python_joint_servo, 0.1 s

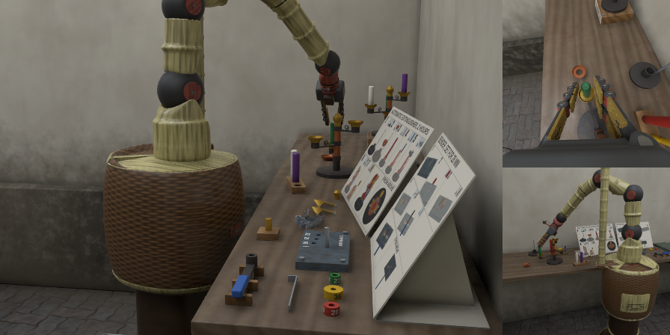R joints -62 4 52 79 66 26 87, 254 666 172, -12 64 -76, 99 17 -1, 33. Torso joints 260. Camera 945 -1457 499, -42 88 -22, 90 43 -1
arm.servo_j([-1.088, 0.062, 0.903, 1.383, 1.151, 0.456, 1.513])
arm.gripper.move(0.033)
torso.move(0.260)

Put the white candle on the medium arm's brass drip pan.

arm.servo_j([-1.064, -0.011, 0.885, 1.425, 1.061, 0.502, 1.586])
torso.move(0.263)
